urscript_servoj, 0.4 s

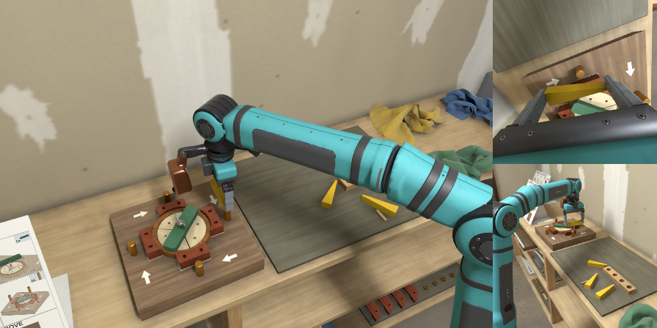R joints -51 7 87 0 85 -50, 488 522 997, 0 0 -100, -98 -19 0, 99. Camera -212 538 1710, 74 -8 -67, -11 -99 -1
servoj([-0.8863, 0.1286, 1.5248, -0.0031, 1.4865, -0.8796])
rq_move(26)

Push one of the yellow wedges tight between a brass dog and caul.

servoj([-0.8899, 0.1364, 1.5487, 0.0022, 1.4509, -0.9065])
rq_move(49)
